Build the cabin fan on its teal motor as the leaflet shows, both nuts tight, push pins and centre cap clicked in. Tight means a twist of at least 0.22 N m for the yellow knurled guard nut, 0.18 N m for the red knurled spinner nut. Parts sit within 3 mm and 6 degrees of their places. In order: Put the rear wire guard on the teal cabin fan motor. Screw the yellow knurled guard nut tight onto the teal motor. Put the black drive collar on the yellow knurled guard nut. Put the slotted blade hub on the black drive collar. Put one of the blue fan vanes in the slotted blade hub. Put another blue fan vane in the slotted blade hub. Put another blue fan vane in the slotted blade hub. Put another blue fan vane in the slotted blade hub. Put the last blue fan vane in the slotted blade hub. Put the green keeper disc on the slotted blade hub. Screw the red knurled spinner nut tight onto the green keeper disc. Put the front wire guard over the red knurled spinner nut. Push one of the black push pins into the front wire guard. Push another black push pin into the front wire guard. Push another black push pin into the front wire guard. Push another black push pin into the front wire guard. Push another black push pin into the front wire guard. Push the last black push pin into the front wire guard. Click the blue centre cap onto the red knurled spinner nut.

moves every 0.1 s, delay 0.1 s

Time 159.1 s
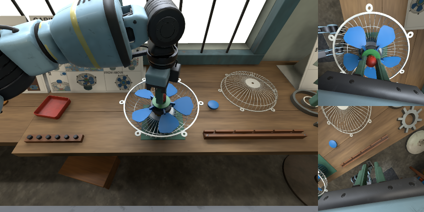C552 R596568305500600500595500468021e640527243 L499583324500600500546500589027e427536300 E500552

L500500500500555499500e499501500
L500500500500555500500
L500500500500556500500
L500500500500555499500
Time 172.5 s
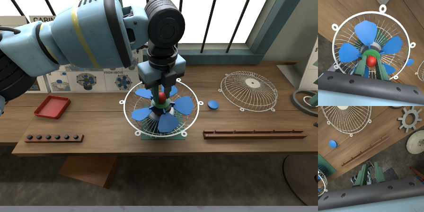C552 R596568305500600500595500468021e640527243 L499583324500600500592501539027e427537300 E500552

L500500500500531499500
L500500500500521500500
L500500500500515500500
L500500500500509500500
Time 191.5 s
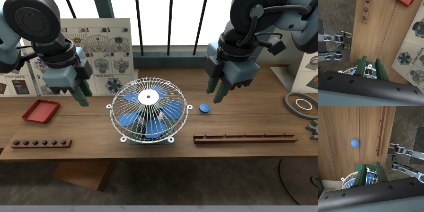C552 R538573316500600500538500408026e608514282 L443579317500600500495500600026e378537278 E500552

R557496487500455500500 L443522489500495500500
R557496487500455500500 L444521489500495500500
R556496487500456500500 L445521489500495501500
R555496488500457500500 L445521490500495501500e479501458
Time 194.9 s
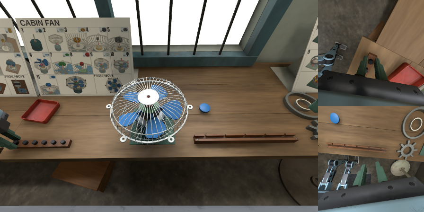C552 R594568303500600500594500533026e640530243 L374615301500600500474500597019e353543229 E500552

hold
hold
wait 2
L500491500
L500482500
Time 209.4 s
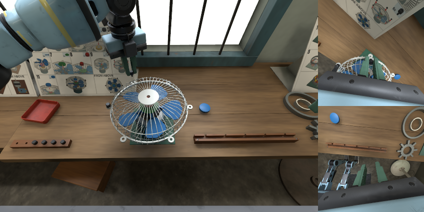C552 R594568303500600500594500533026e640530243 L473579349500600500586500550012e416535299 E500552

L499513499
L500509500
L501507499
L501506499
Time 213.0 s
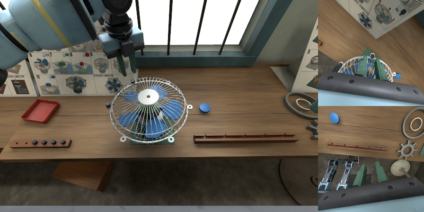C552 R594568303500600500594500533026e640530243 L470575346500600500585500552022e410535297 E500552

L460503478500493500500e456501483
L455513474499492500500
L453517473499491500500
L451521473499491500500
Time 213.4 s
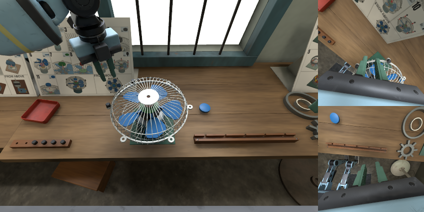C552 R594568303500600500594500533026e640530243 L455576337500600501580499560022e395536291 E500552

L451521473499492500500
L452521473499492500500
L452520473500491500500e462506460
L452520473500491501500e465504457
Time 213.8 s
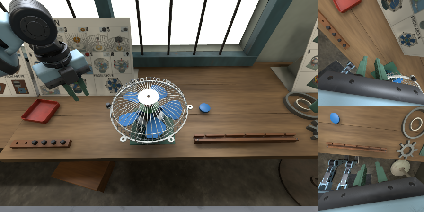C552 R594568303500600500594500533026e640530243 L430586324501600500570500572022e371542271 E500552

L453520473499492500500e469504456
L452522473499492500500
L452521473499491500500
L453519473500491500500
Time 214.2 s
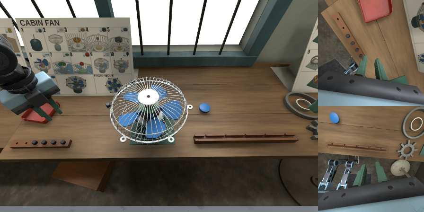C552 R594568303500600500594500533026e640530243 L412594313500600500561500579022e361544256 E500552

L457518475500492500500
L466514481500494501500
L477510488500496501500
L489505494
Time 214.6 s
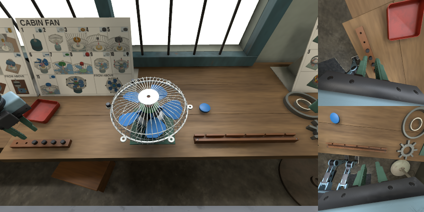C552 R594568303500600500594500533026e640530243 L393602303500600500551500586022e354543237 E500552

hold
L500500500
hold
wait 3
L500510501
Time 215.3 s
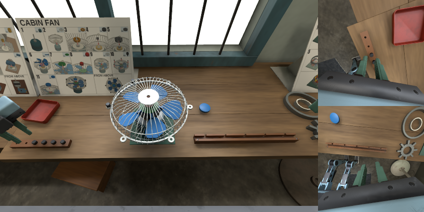C552 R594568303500600500594500533026e640530243 L390603301500600500550500587022e353543234 E500552

L500520502
L500521501
L500517501
L500515501
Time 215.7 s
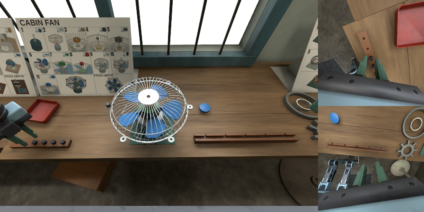C552 R594568303500600500594500533026e640530243 L390612302500600500550500587022e354545235 E500552

L500513500
L500508499
L500503500
hold
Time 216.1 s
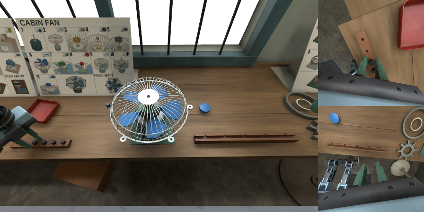C552 R594568303500600500594500533026e640530243 L390615302500600500550500587022e354546236 E500552

hold
hold
L500500500500500499478
hold
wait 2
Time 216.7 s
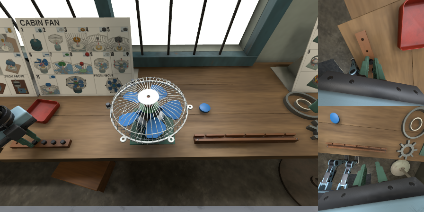C552 R594568303500600500594500533026e640530243 L390615302500600500550500587013e354546236 E500552

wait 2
L500492500
L500483500
L502478501
L505476502500502500500
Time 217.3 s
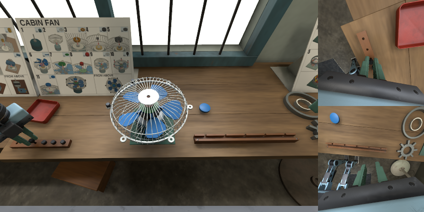C552 R594568303500600500594500533026e640530243 L391609302501600500550500587013e354545235 E500552

L515475506500506501500
L526473511500510500500e506496523
L537473515499515500500e510496534
L546475519499518500500e515498543
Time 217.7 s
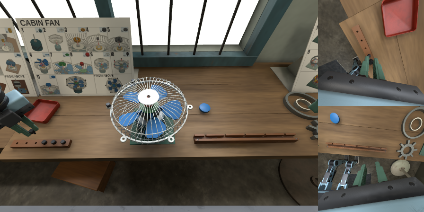C552 R594568303500600500594500533026e640530243 L401598306500600500563500578013e356543244 E500552

L551476520500519500500
L551475520500519500500
L551475520500520500500
L551475521500520500500
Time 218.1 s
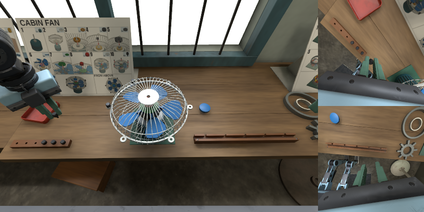C552 R594568303500600500594500533026e640530243 L421588314500600499581501559013e363543260 E500552

L550476520500520499500e534488541
L551476520501520499500
L551476521501519500500
L551476521500519500500
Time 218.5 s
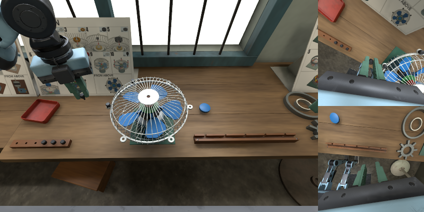C552 R594568303500600500594500533026e640530243 L444577323500600500595500532013e379538279 E500552

L552478521500520500500
L552482520501521499500e549480525
L553489521501521499500e550476520
L555494522501521500500
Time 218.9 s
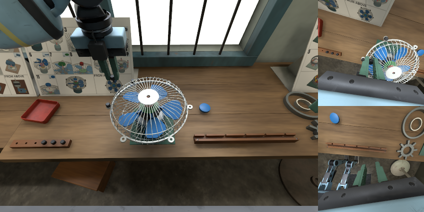C552 R594568303500600500594500533026e640530243 L470568334500600499600500497013e406529295 E500552

L555498522501521500500
L555501523501521499500
L553504522501521499500
L549508520501519500500
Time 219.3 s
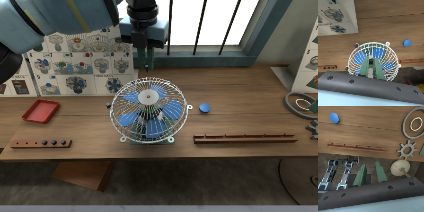C552 R594569303500600500594500533026e640530243 L494568344500600499594500465013e433529300 E500552

L537514515501514500500
L522520510501509500500
L510523505501504499500e509507500
L504521503501502499500e501508501
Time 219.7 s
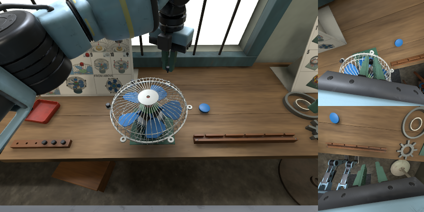C552 R594569303500600500594500533026e640530243 L505574348499600499587500451013e446531300 E500552

L501512501
hold
hold
hold
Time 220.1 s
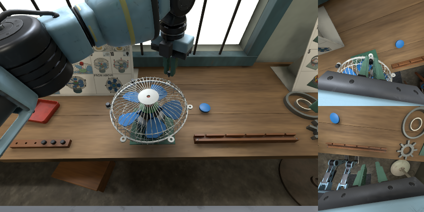C552 R594568303500600500594500533026e640530243 L506578348500600500587500450013e447532300 E500552

hold
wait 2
L500508500
L500515499
L500515499
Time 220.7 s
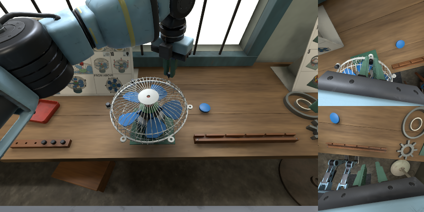C552 R594568303500600500594500533026e640530243 L506580348500600500587500450013e447533300 E500552

L500511500
L499509500
L499509500
L500511500
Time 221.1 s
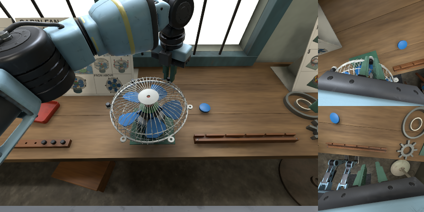C552 R594568303500600500594500533026e640530243 L506585348500600500587500450013e446537300 E500552

L500511500
L500510500
hold
hold
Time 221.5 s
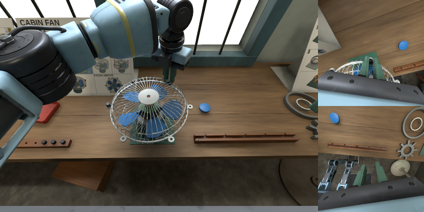C552 R594568303500600500594500533026e640530243 L506587348500600500587500450013e446538300 E500552

L500504500
L500502500
L500501500
L500499500
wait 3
L500499500500500500510
L500499500500500500509
hold
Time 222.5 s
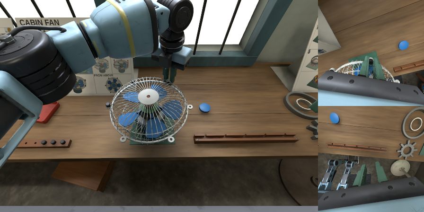C552 R594568303500600500594500533026e640530243 L506587348500600500587500450022e446537300 E500552

hold
hold
hold
L500492500
L499482500
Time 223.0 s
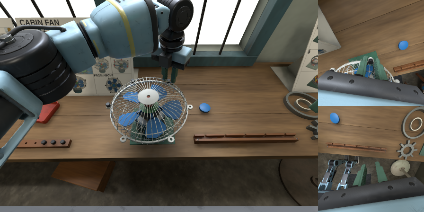C552 R594568303500600500594500533026e640530243 L506586348500600500587500450022e446537300 E500552

L498476500500499500500
L494475498500496500500e496483500
L483475493499489500500
L471476488499482500500
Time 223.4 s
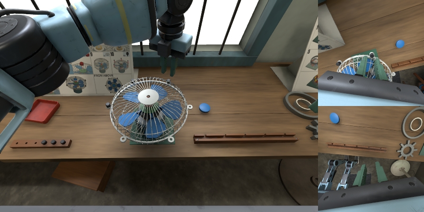C552 R594568303500600500594500533026e640530243 L504576347500600500589500455022e445533300 E500552

L457485482500474500500
L447493477500467500500
L443499475499464500500e435499490
L442500475499464500500
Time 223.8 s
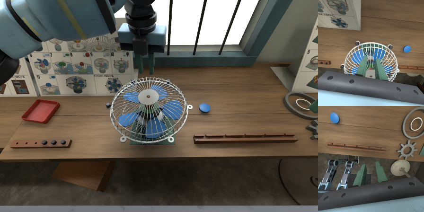C552 R594568303500600500594500533026e640530243 L481570337501600501600499502022e417530298 E500552

L442502474499463501500
L443505475499464500500
L444513476499465500500
L446521476499466500500e450509469
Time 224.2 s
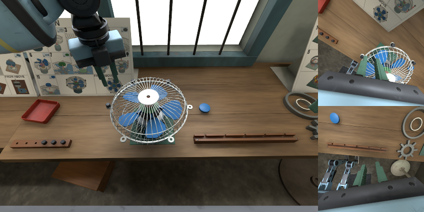C552 R594568303500600500594500533026e640530243 L456573326500600501584499554022e391532288 E500552

L447526477499467500500e454510466
L448527477499468500500e456513462
L449529477499468500500e461512460
L448529477499467501500
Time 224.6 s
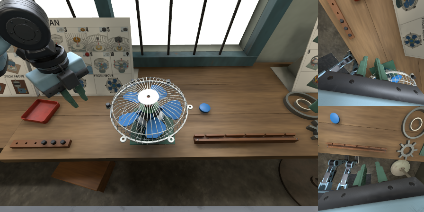C552 R594568303500600500594500533026e640530243 L436583317500600500553499585022e375536276 E500552

L449528478499468501500
L449529477499468500500
L450527478500469500500
L453525480500471500500
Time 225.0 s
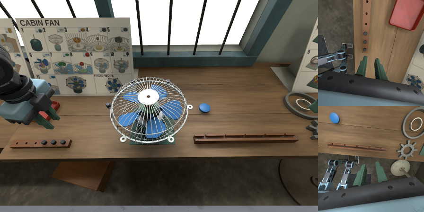C552 R594568303500600500594500533026e640530243 L413596307500600500506500600022e361541255 E500552

L462521484500476500500
L474514489500484500500
L488507494500492501500
hold
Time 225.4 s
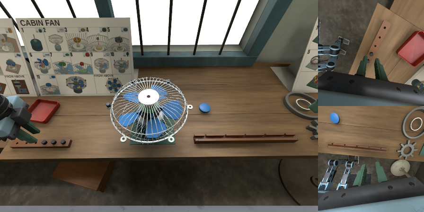C552 R594568303500600500594500533026e640530243 L399604301500600500475500597022e355543239 E500552

L500500500
hold
hold
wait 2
L500510501500488500500
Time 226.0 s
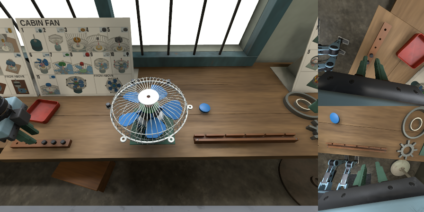C552 R594568303500600500594500533026e640530243 L398604301500600500474500597022e354543238 E500552

L500519502500478499500
L500520501499482499500
L500516500500490500500
L501515500
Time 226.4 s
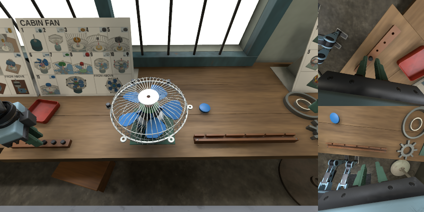C552 R594568303500600500594500533026e640530243 L398611301500600499452501588022e355544239 E500552

L501513499500499500500
L500508500
hold
hold
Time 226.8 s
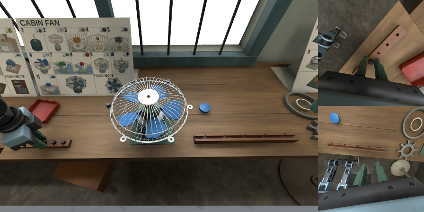C552 R594568303500600500594500533026e640530243 L398616301500600500450500586022e355546240 E500552

hold
hold
L500500500500500500478
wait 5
L500491500
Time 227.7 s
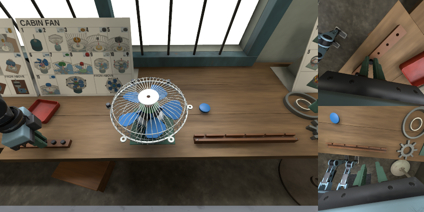C552 R594568303500600500594500533026e640530243 L398616301500600500450500586013e355546240 E500552

L500483500
L502478500500499500500
L505475501500497500500
L516472503500491500500e503493511
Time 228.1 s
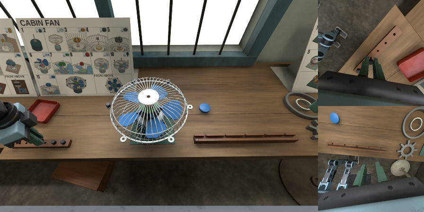C552 R594568303500600500594500533026e640530243 L399608301500600500449500586013e355544239 E500552

L528469505500483500500e507492522
L540469506499476500500e511493532
L549471507499472500500e516493540
L552471508500470500500e521491544
